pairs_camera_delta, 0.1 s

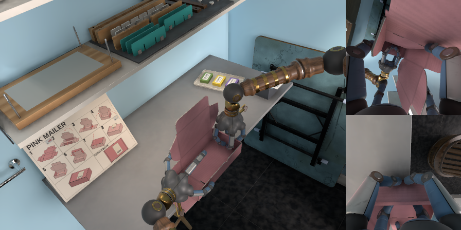R 260 132 1320, 5 78 62, 0 62 -79, 19, tips 0 -20 172, 19 -3 172, -3 19 172, -20 2 172. L 78 221 1158, 50 -36 78, -42 69 59, 166, tips 0 88 181, 98 -1 179, 0 -98 179, -99 0 179. Base. Camera 1940, -13 -73 -67

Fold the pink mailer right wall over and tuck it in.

R: position x=-2 y=-14 z=-12 rotation rx=-2.0 ry=-0.9 rz=+1.3 grip=+6 thumb thumb_x=+0 thumb_y=-4 thumb_z=+2 index index_x=+5 index_y=+1 index_z=+2 middle middle_x=+1 middle_y=+5 middle_z=+2 ring ring_x=-4 ring_y=-1 ring_z=+2 | L: position x=+0 y=+3 z=+3 rotation rx=-0.6 ry=+0.4 rz=-0.4 grip=+11 thumb thumb_x=+0 thumb_y=+10 thumb_z=-1 index index_x=-2 index_y=+0 index_z=+0 middle middle_x=+0 middle_y=+1 middle_z=+0 ring ring_x=+1 ring_y=+0 ring_z=+0 | base forward=+0 left=+0 turn_left=+0.0
